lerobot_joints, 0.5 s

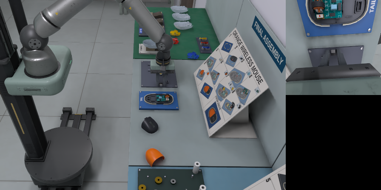R joints -18 49 -28 93 30 46 66, 606 -14 819, 0 -1 -100, -100 -2 0, 22. Torso joints 497. Base. Camera 494 -1045 1648, 2 75 -66, 100 0 2
{"j1.pos": -18.3, "j2.pos": 49.3, "j3.pos": -28.4, "j4.pos": 92.8, "j5.pos": 29.6, "j6.pos": 45.5, "j7.pos": 66.0, "grip.pos": 20, "t1.pos": 497.1, "forward.pos": 0.0, "left.pos": 0.0, "turn_left.pos": 0.0}

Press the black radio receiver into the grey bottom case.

{"j1.pos": -36.9, "j2.pos": 55.5, "j3.pos": -43.6, "j4.pos": 91.8, "j5.pos": 16.5, "j6.pos": 46.1, "j7.pos": 84.4, "grip.pos": 20, "t1.pos": 497.1, "forward.pos": 0.0, "left.pos": 0.1, "turn_left.pos": 0.0}
